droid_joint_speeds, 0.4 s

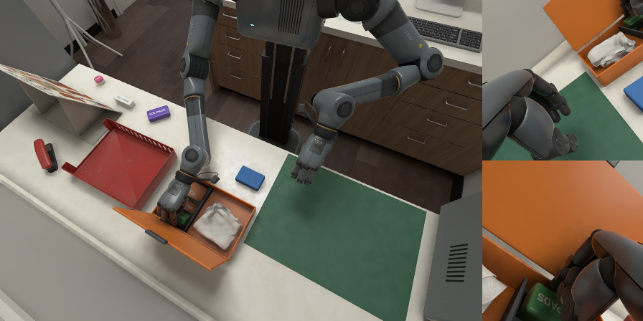R joints 38 13 -41 49 -46 -35 94, 780 -103 54, 58 -5 -82, 81 -10 58, 0, tips 23 44 80, 24 49 124, 6 44 75, -13 40 67. L joints -3 60 -26 135 14 -60 53, 498 227 128, 18 -2 -98, -98 9 -18, 27, tips 17 -25 123, 25 -68 124, 6 -69 125, -15 -69 121. Torso joints 796. Base. Camera 829 201 800, -40 -22 -89, -38 92 -5

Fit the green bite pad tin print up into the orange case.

[-0.02, 0.00, -0.01, 0.01, -0.03, 0.00, 0.03, 1.00, 0.000, 0.000, 0.000, 0.000, 0.000, 0.000, 0.000, 0.000, 0.000, 0.000, 0.000, 0.000, 0.00, 0.00, 0.00, 0.00, 0.00, 0.00, 0.00, 0.72, 0.000, 0.000, 0.000, 0.000, 0.000, 0.000, 0.000, 0.000, 0.000, 0.000, 0.000, 0.000, 0.000, 0.000, 0.000, 0.000]
